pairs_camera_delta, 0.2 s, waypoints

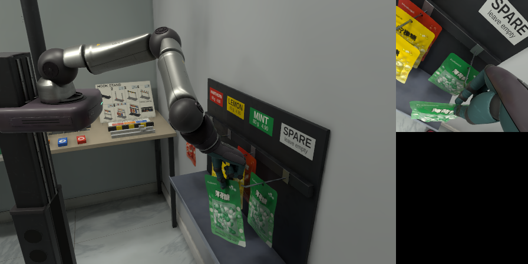R 76 135 756, 1 93 37, 93 -14 33, 0, tips 12 38 126, 17 53 126, 6 44 70, -10 41 62, -21 39 57. Camera 1522, 0 -93 -36

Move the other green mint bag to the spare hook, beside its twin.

position x=+13 y=+10 z=-31 rotation rx=-0.2 ry=+0.2 rz=-0.2 thumb thumb_x=+3 thumb_y=+7 thumb_z=-2 index index_x=+1 index_y=-7 index_z=-2 middle middle_x=+0 middle_y=+0 middle_z=+1 ring ring_x=+0 ring_y=+0 ring_z=+0 little little_x=+0 little_y=+0 little_z=+0
